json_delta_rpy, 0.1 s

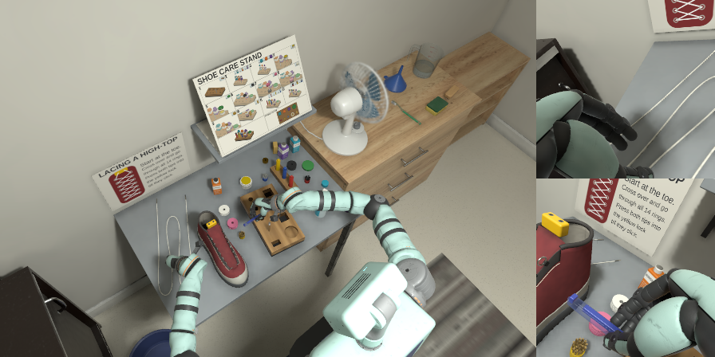R 601 -71 168, -3 40 -92, 100 9 1, 5, tips 13 31 105, 18 50 105, 4 49 105. L 652 228 112, 24 -35 -91, -70 -71 9, 28, tips 13 -19 104, 18 -59 105, 3 -60 106. Base. Camera 42 364 1505, 42 -36 -83, -62 -78 3

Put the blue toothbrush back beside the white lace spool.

{"right": {"position": {"x": 5.6, "y": -5.3, "z": -5.4}, "rotation": {"roll": -3.2, "pitch": -0.8, "yaw": 0.9}, "grip": 0.00}, "left": {"position": {"x": 6.6, "y": -0.8, "z": -9.3}, "rotation": {"roll": 2.8, "pitch": 0.2, "yaw": 0.7}}}
